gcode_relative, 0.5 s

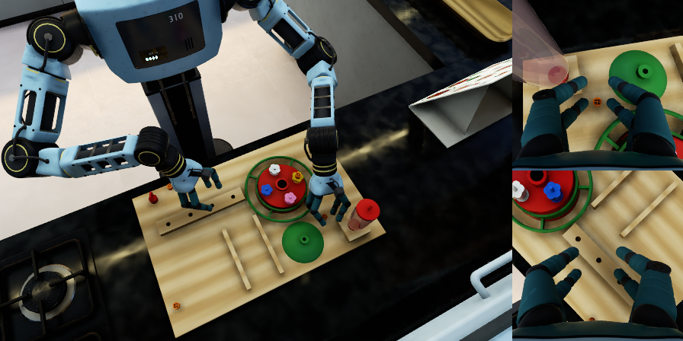R 456 -48 94, 33 34 -88, 72 -69 0, 50, tips 19 -33 131, 19 33 131, -19 33 131, -19 -33 131. L 633 229 56, 62 -12 -77, -18 -98 0, 28, tips 19 22 131, 19 -22 131, -19 -22 131, -19 22 131. Base. Camera 805 -77 880, -41 20 -89, 42 91 1

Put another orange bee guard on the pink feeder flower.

T1 G91 G1 X0.0 Y0.0 Z0.0 A0.0 B0.0 C0.0 S50.5
T2 G91 G1 X2.8 Y0.0 Z-14.3 A0.0 B0.0 C0.0 S28.3
